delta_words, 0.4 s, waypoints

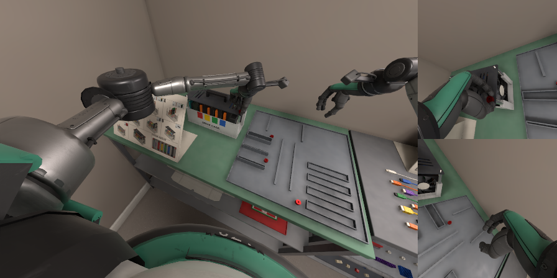R 433 336 418, 1 100 -1, 2 1 100, 28, tips 15 25 124, 24 68 125, 7 68 125, -10 40 66, -21 39 60. L 139 388 492, -1 100 0, 4 0 -100, 12, tips 16 -28 124, 24 -54 125, 6 -55 124, -10 -40 65, -21 -39 59. Base. Head 17 49. Camera 571, -1 77 64, 100 1 0

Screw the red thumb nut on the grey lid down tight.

R right 0t500500500i500499500m500500500r500500500l500500500 L left 1 up 1 near 1 cw 49 close 12t500489498i498508497m499506498r500500496l502500495 B500500500 E500499
